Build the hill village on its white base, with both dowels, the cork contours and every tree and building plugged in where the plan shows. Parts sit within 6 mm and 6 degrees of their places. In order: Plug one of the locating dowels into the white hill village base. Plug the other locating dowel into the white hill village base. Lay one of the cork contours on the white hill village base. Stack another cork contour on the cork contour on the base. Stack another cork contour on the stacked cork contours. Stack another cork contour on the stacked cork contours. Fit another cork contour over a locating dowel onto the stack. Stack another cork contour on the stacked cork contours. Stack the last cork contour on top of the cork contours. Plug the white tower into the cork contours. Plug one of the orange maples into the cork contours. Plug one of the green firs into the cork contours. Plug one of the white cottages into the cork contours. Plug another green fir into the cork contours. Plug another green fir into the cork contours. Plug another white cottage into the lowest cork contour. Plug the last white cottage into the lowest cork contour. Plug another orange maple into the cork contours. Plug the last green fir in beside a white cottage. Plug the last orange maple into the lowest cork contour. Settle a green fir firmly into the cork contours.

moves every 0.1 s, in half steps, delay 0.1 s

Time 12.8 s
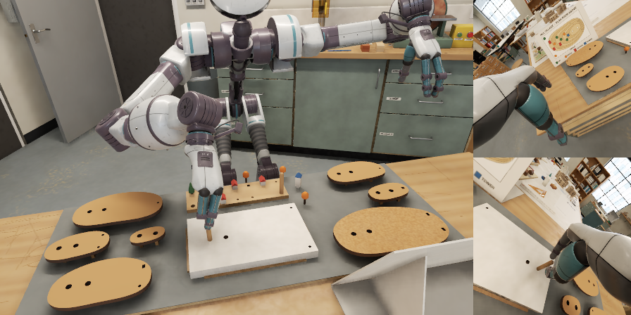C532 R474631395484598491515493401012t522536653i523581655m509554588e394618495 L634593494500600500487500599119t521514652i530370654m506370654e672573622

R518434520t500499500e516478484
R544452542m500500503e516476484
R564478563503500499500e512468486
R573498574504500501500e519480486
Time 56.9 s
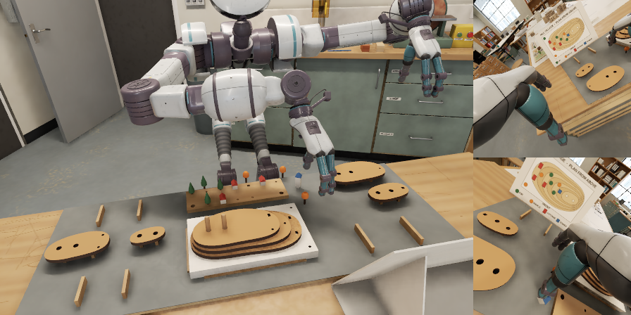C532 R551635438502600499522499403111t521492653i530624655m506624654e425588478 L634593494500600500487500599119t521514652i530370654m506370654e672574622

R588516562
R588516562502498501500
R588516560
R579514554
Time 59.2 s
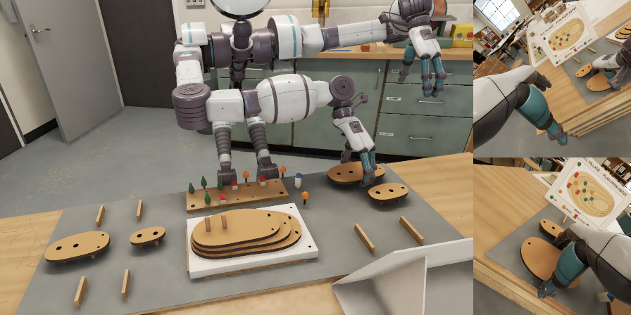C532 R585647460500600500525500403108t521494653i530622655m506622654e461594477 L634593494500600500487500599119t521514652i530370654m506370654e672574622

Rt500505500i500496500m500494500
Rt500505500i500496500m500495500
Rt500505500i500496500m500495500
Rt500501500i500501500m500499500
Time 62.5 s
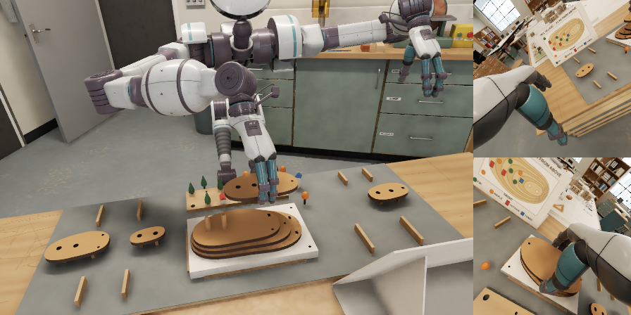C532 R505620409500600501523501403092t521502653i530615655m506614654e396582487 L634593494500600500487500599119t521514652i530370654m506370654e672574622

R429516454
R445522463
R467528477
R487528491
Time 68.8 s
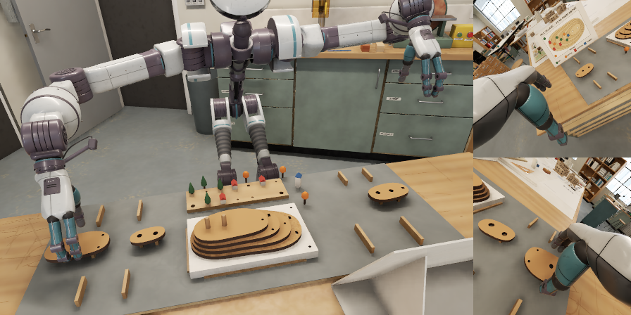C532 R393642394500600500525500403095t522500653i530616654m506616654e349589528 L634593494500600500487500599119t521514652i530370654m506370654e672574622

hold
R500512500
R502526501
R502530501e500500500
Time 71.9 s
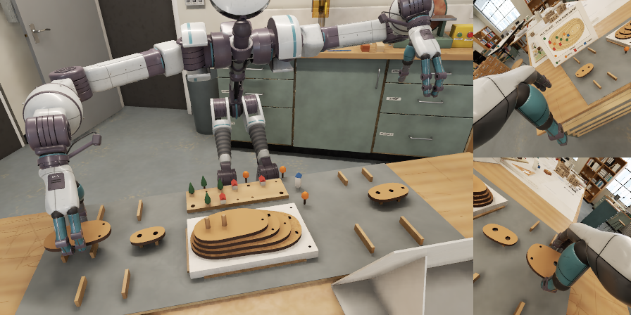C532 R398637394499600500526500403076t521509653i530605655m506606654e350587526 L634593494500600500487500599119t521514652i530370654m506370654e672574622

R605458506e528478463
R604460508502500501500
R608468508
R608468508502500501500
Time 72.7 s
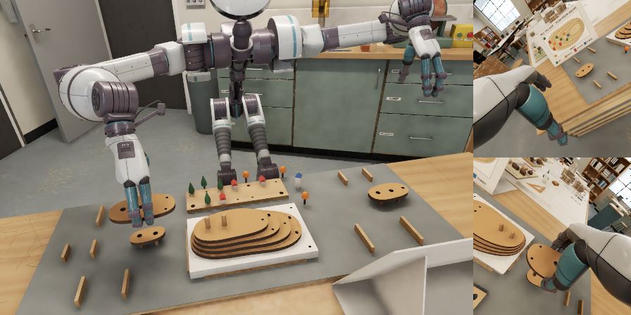C532 R441622397498600502525503403076t521509653i530605655m506606654e363581510 L634593494500600500487500599119t521514652i530370654m506370654e672574621

R611484508
R610492509502500501500
R611496508
R605504509502500501500
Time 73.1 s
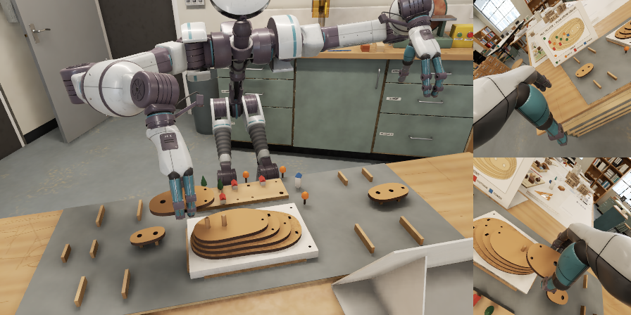C532 R465619398498600503526504403076t522509653i530605655m506606655e375579500 L634593494500600500487500599119t521514652i530370654m506370654e672574622

R589514508
R569524506
R541530504500500500500
R519530501
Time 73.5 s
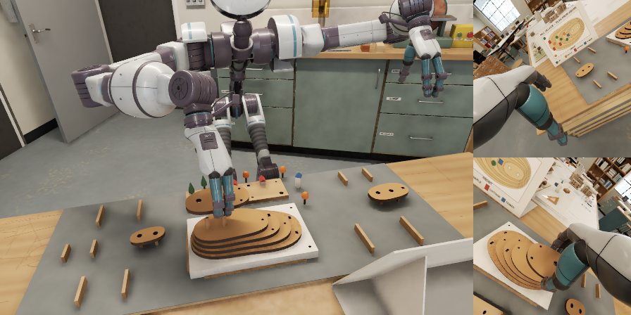C532 R484621399497600504525505403076t522509653i530605655m506606655e386579492 L635593494500600500487500599119t521514652i530370654m506370654e672574622

R504520501
hold
hold
hold
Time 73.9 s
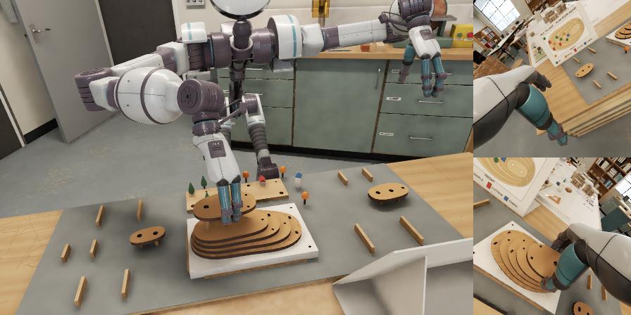C532 R486626399497600504525505403076t522509653i530605655m506606655e388581491 L634593494500600500487500599119t521514652i530370654m506370654e672574622

R498504496500502500500
R497508493
R499512494499502502500
R501514498
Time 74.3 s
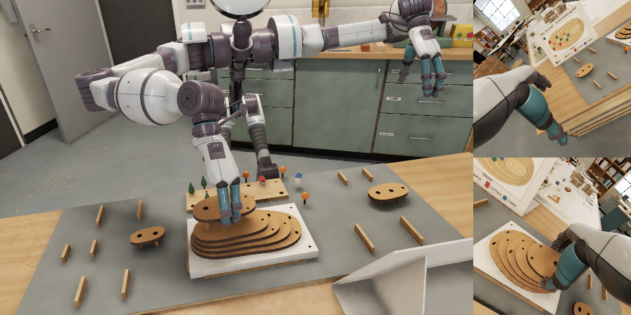C532 R486627398497600504524505403076t522509653i530605655m506606655e388581491 L634593494500600500487500599119t521514652i530370654m506370654e672574622

hold
hold
hold
hold
R498512499
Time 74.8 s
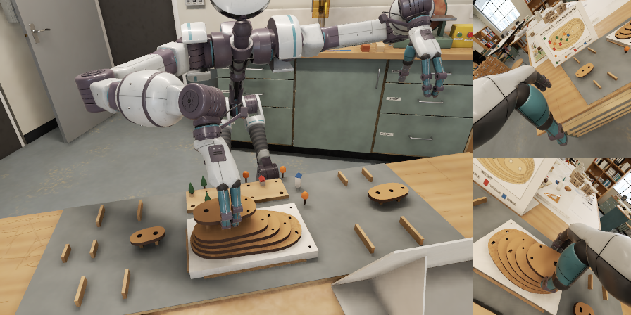C532 R486628398496600504524505403076t522509653i530605655m506606655e388582491 L634593494500600500487500599119t521514652i530370654m506370654e672574622

R499524497501498498500e496504502
R499528497
R499522497 L500500500
R500514500
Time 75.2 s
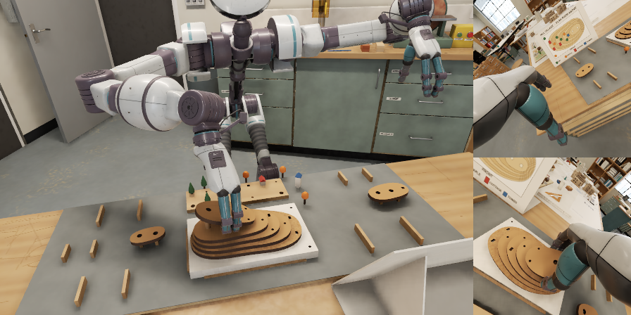C532 R486632398497600504525505403075t522509653i530605655m506604655e388583491 L634593494500600500487500599119t521514652i530370654m506370654e672574622

hold
Rt501514499i499488499m500497499
Rt500512498i500490498m500493499
Rt499509499i500491499m500492500
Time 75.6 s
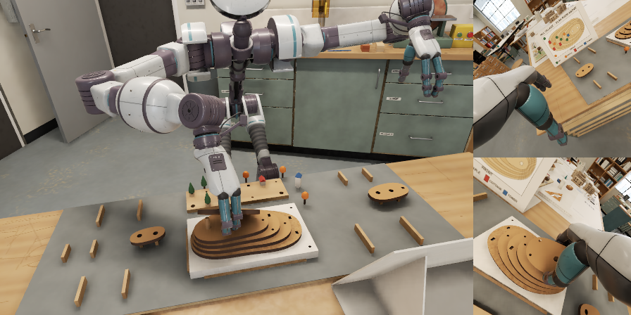C532 R486633398497600504525505403052t523524653i530593654m506600654e388584491 L634593494500600500487500599119t521514652i530370654m506370654e672574622

Rt499508499i500492500m500492500
Rt499495501i500503501m500501501
Rt499496501i500502501m500500501
Rt499500501i500498500m500497500
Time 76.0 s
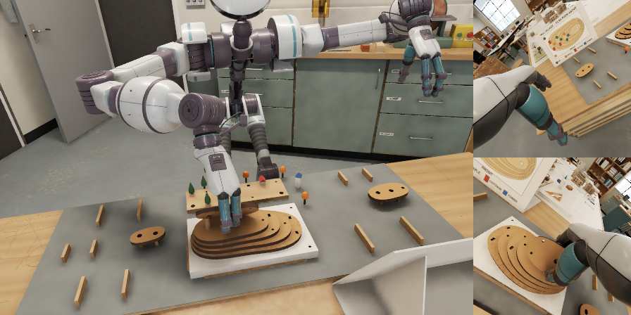C532 R486633398497600504525505403042t522529652i530588654m506594654e388583491 L634593494500600500487500599119t521514652i530370654m506370654e672573622

Ri500496500m500495500
Rt500500501i500499500m500497500
Rt500493500i500508500m500503500
Rt500487500i500512500m500508500
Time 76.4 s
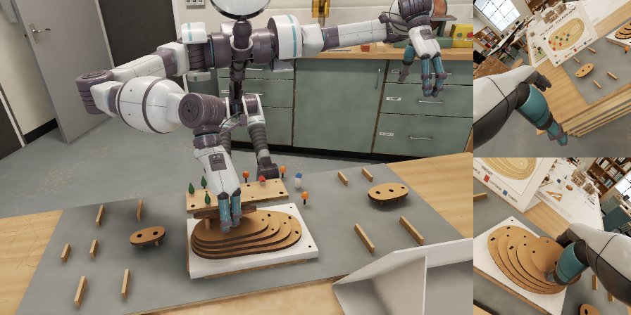C532 R486633398497600504525505403039t521529654i530586654m506590655e388583491 L634593494500600500487500599119t521514652i530370654m506370654e672573622

Rt500487499i500513500m500510500
Rt500489500i500512500m500511500
Rt500490500i500511500m500511500
Rt500489500i500511500m500511500
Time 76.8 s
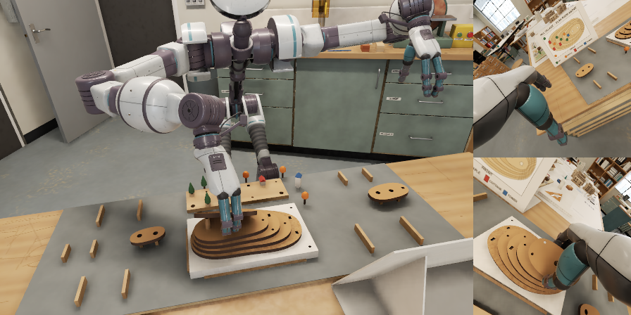C532 R486633398497600504525505403068t521514653i530602654m506602655e388583491 L634593494500600500487500599119t521514652i530370654m506370654e672573622

Rt500489500i500511500m500511500
Rt500490500i500510500m500510500
hold
hold
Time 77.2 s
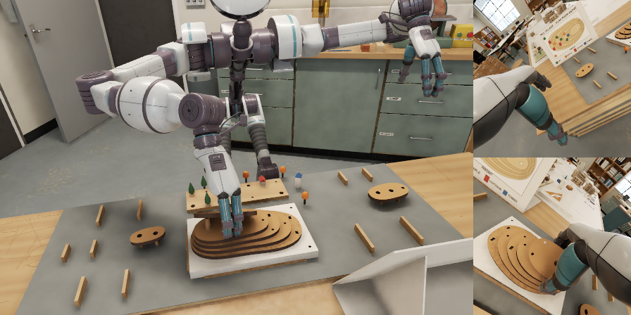C532 R486633398497600504525505403094t521501653i530616654m506616655e388583491 L634593494500600500487500599119t521514652i530370654m506370654e672573622

hold
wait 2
R493498503486502500500
R488496504472504498500
R483494508468504497500
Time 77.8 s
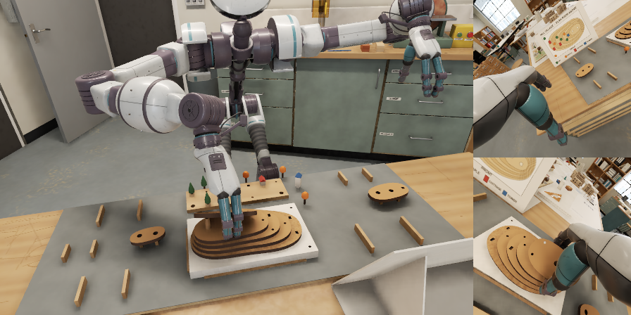C532 R486633398497600501525502403098t521499653i530617654m506617655e387584492 L635593494500600500487500599119t521514652i530370654m506370654e672573622

R483494508468504497500
R486496507468504497500
R487498505468504497500
R487496505468506497500
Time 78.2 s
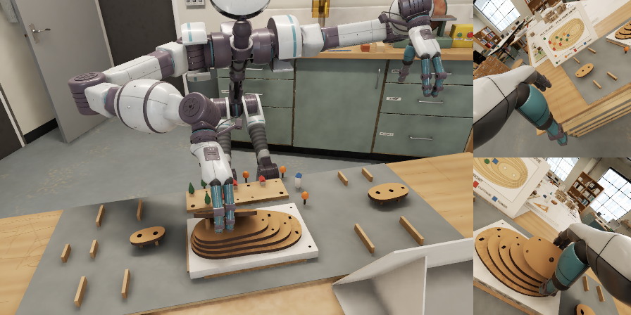C532 R482632398498597477521478405098t521499653i530617654m506617655e378587498 L634593494500600500487500599119t521514652i530370654m506370654e672573622

R485496504468506497500
R485498504468504497500
R487498505471504497500
R492500504482502498500
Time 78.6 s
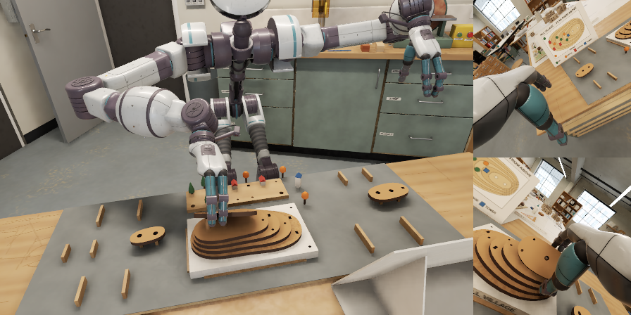C532 R479630399498590456517456412098t521499653i530617654m506617655e373592502 L634593494500600500487500599119t521514652i530370654m506370654e672573622

hold
R501500498497500501500
hold
hold
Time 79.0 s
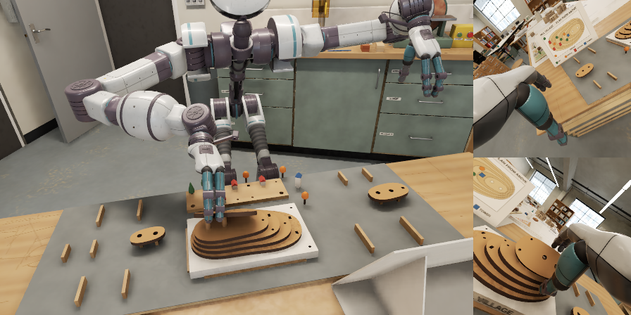C532 R478630399499585448516449416098t521499653i530617654m506617655e371594504 L634593494500600500487500599119t521514652i530370654m506370654e672573622

Rt500501500i500497500m500498500
Rt500505500i500494500m500495500
Ri500494500
Rt500505500i500494500m500495500
Rt500504500i500494500m500495500
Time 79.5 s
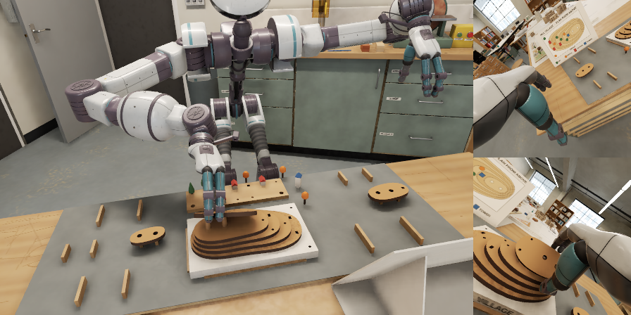C532 R478630399499585448516449416090t521503653i530612654m506613655e371594504 L634593494500600500487500599119t521514652i530370654m506370654e672573622

Rt500504500i500494500m500495500
Rt500504500i500494500m500495500
Rt500504500i500494500m500495500
Rt500504500i500499500m500495500
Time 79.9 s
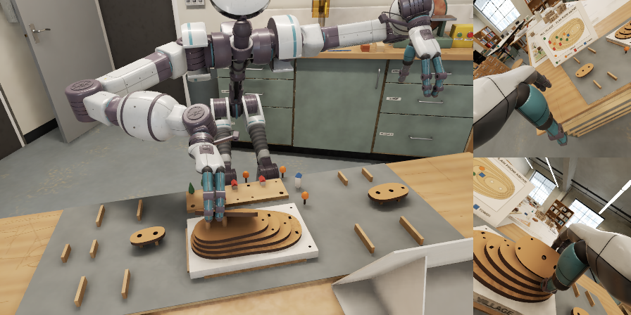C532 R478630399499585448516449416079t521507653i530605654m506607655e371594504 L634593494500600500487500599119t521514652i530370654m506370654e672573622

Rt500499500m500495500
Rm500495500
Rm500495500
Rm500495500
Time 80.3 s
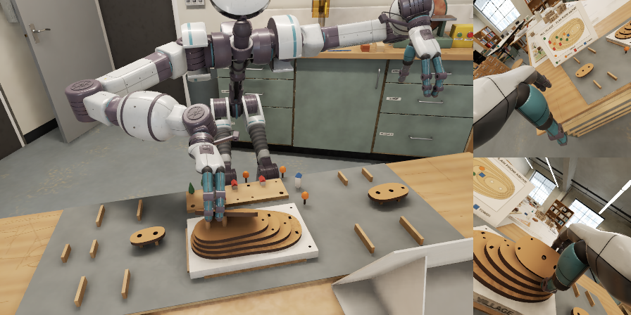C532 R478630399499585448516449416076t521507653i530605654m506601655e371594504 L634593494500600500487500599119t521514652i530370654m506370654e672573622

Rm500495500
Rt500503500i500498500m500499500
Rt500507500i500496500
Rt501511500i500494500m500499499
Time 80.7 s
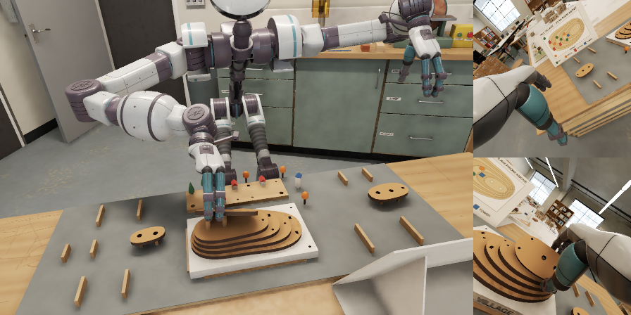C532 R478630399499585448516449416074t521506653i530604654m506597655e371594504 L634593494500600500487500599119t521514652i530370654m506370654e672573622

Rt501511500i500494500m500497499
Rt501511500i500492500m500495499
hold
hold
R498496499504498501500t500511500
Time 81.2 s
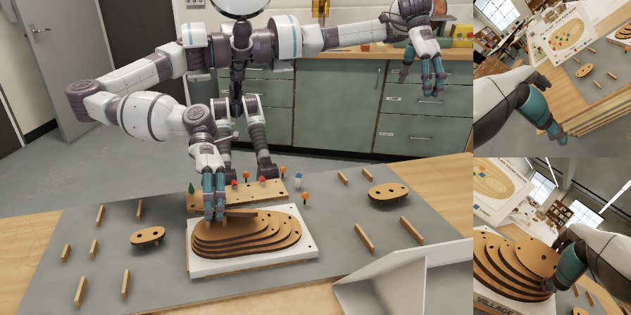C532 R478630399499585448516449416072t521508653i530603655m506597654e371594504 L634593494500600500487500599119t521514652i530370654m506370654e672573622

R499492497510496500500
R500488493517494500500
R500488490526492501500
R497488486530488501500
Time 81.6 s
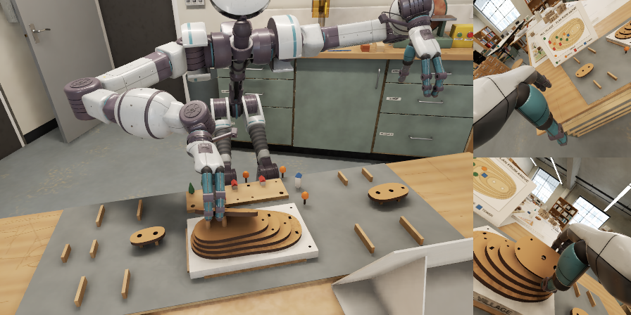C532 R478629398500589454518455413071t521508653i530603655m506597654e371592504 L634593494500600500487500599119t521514652i530370654m506370654e672574622

R497488486533486501500
R498490484533486501500e517460485
R498492484534488499500
R498496484534488499500
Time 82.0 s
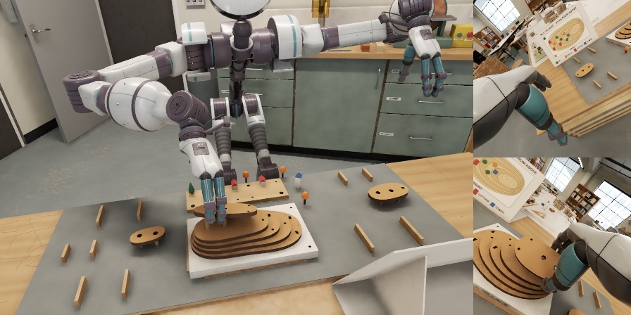C532 R478627396502597476527476407071t521508653i530603655m506597654e374584501 L634593494500600500487500599119t521514652i530370654m506370654e672573622

R498500484536488500500
R500500486533488501500
R503498488529488500500
R502500494517492500500
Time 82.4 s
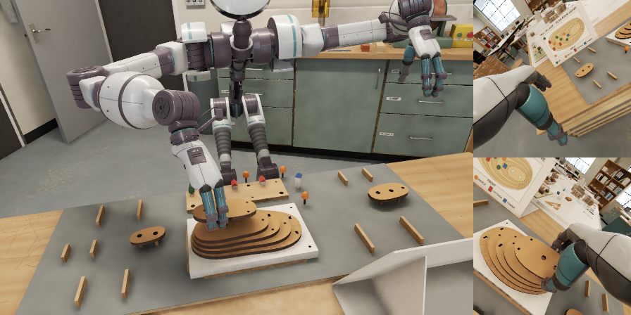C532 R478627394503600501535500406071t521508653i530603655m506597654e381580496 L634593494500600500487500599119t521514652i530370654m506370654e672573622

hold
hold
hold
R498508499502500497500
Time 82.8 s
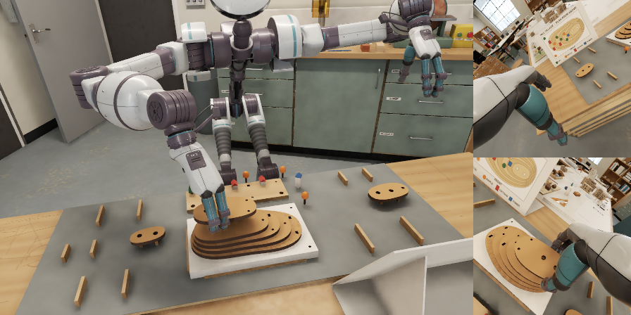C532 R478627394503600509539507408071t521508653i530603655m506597654e383580494 L634593494500600500487500599119t521514652i530370654m506370654e672573622

R498516499506498492500
R498520499
R498516499
R500508500
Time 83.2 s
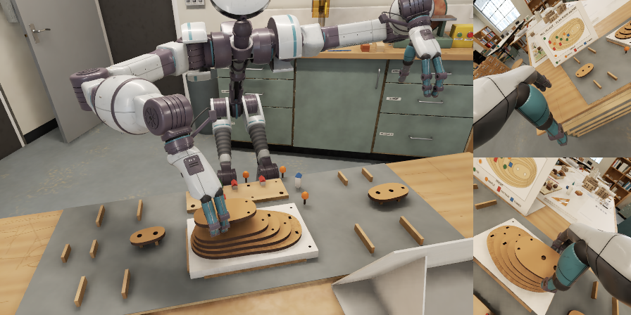C532 R478630394507599511540507409071t521508653i530603655m506597654e383582494 L634593494500600500487500599119t521514652i530370654m506370654e672573622

hold
hold
hold
R501510498
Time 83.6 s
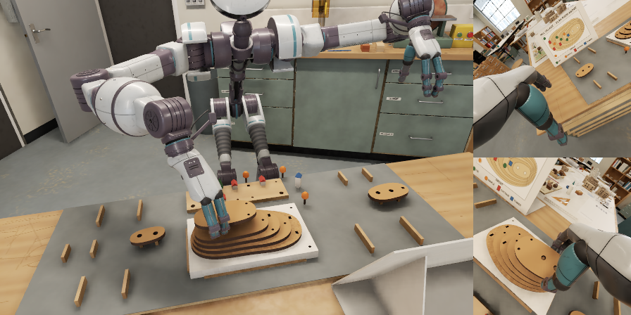C532 R478631394507599511540507409071t521508653i530603655m506597654e383583495 L635593494500600500487500599119t521514652i530370654m506370654e672573622

R501518498
R501520498500498500500
R499512497
R499506497
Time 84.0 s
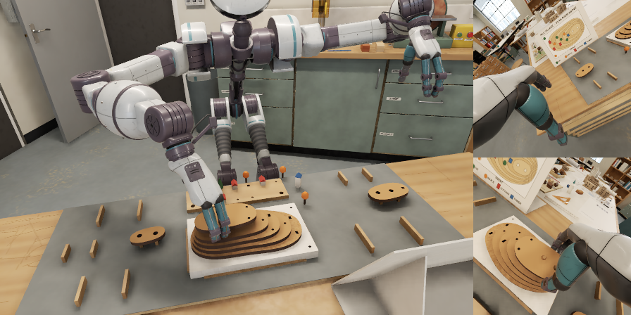C532 R478634394507599511540507409071t521508653i530603655m506597654e383584494 L634593494500600500487500599119t521514652i530370654m506370654e672573622

hold
hold
hold
Rt500506500i500497500m500498500
Rt500501500i500500501m500500501
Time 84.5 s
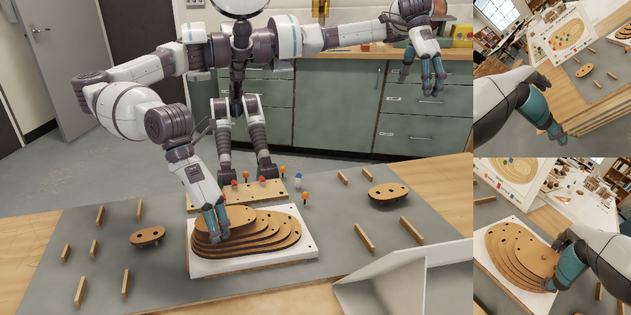C532 R478634393507599511540507409071t521508653i530603655m506597654e383584494 L634593494500600500487500599119t521514652i530370654m506370654e672573622

Rt500499500i500501500m500501500
Rm500501500
Rt500499500i500501500m500502500
Rt500499500i500502500
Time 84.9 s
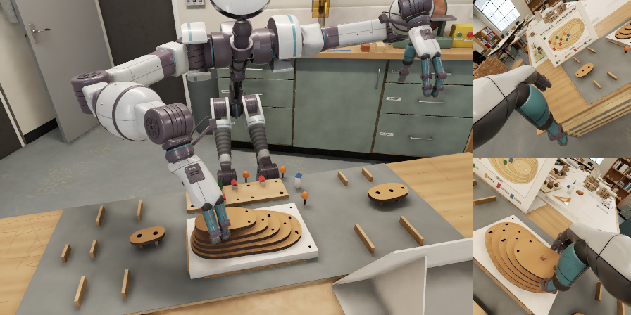C532 R478635393507599511540507409074t521506653i530604655m506598654e383584494 L634593494500600500487500599119t521514652i530370654m506370654e672573622

Rt500495500i500505500m500507500
Rt500493500i500508500m500515500
Rt500495500m500518500
Rt500499500m500509500
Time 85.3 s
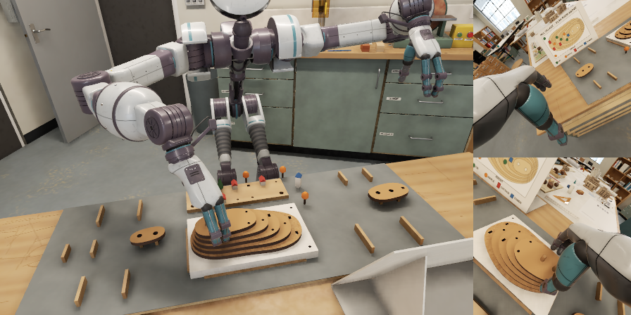C532 R478635393507599511540507409089t521501653i530611655m506609654e383584494 L634593494500600500487500599119t521514652i530370654m506370654e672573622

Rt500502500m500501500
Rt500503500
hold
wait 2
R503482502t500504500i500499499m500496500
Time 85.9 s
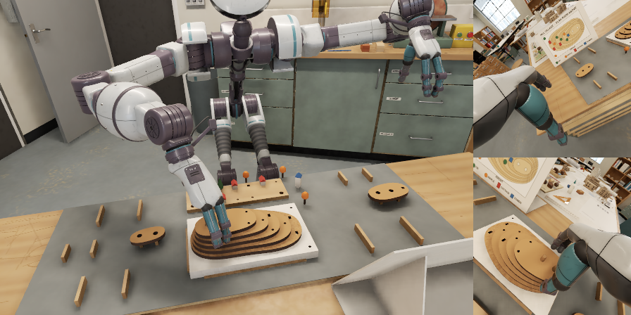C532 R478635393507599511540507409090t521503653i530613655m506613654e383584494 L634593494500600500487500599119t521514652i530370654m506370654e672573622

R511464505t500506500i500497499m500495500
R540458513i500496500m500495500e517474490
R569470523499502502500i500498500m500499500
R592484531t501506500i500495500m500498500
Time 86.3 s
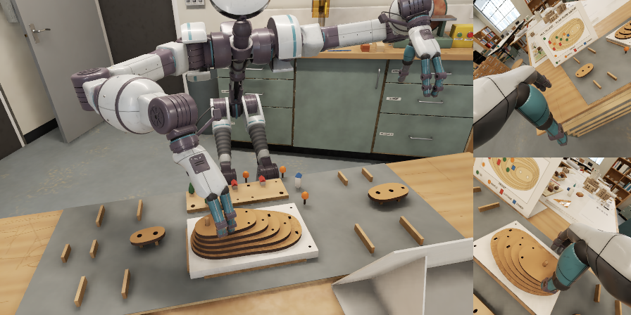C532 R483628395507599511540507409080t521508653i530609654m506608654e385581493 L634593494500600500487500599119t521514652i530370654m506370654e672573622

R602494535496504502500t500501500i500499500m500499500
R606502536i500499500
R606504536496502502500
R606508536498502503500e564492473
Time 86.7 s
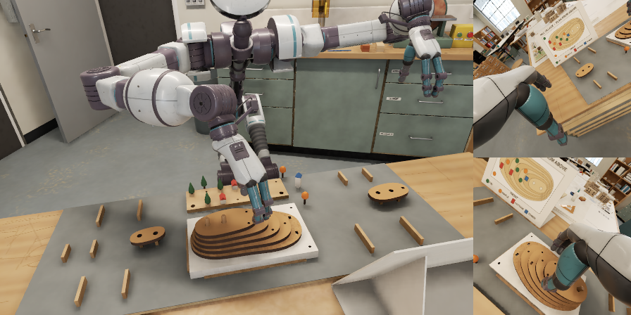C532 R505627402506599509538506408077t521510653i530607654m506607654e394579488 L634593494500600500487500599119t521514652i530370654m506370654e672574622

R606510536496502502500t500499500e566490475
R606512536497502501500
R605512538497504501500
R605514538
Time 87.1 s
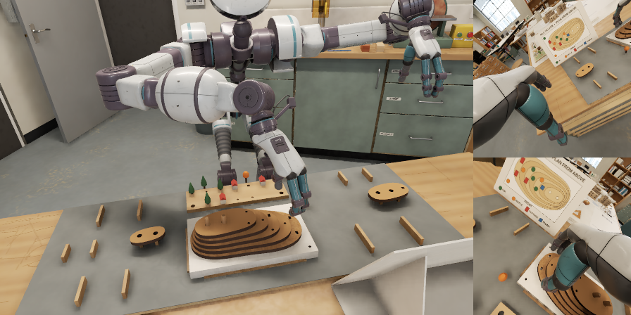C532 R527629409505600507536504407078t521509653i530607654m506607654e408578482 L635593494500600500487500599119t521514652i530370654m506370654e672574622

R606514536496502502500
R605516535496502502500
R606516536496502502500
R605516538496502502500
